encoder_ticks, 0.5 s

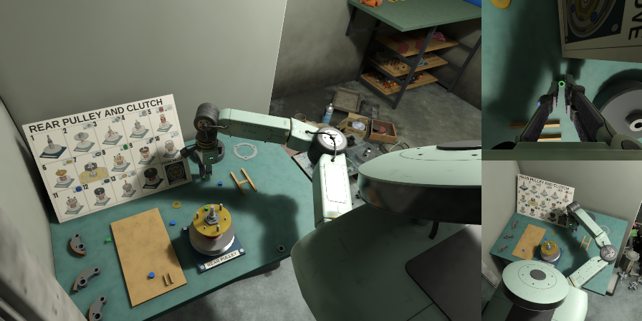R joints 40 98 -84 97 -81 94 -26, 741 84 870, 0 1 -100, 99 -11 0, 10. Torso joints 610. Base. Camera 51 379 1699, 60 -37 -71, -46 -88 7
2504,3162,1089,3152,1125,3123,1751,10,610,0,0,2048

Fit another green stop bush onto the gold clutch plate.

2514,3181,1110,3177,1150,3135,1799,0,610,0,0,2048
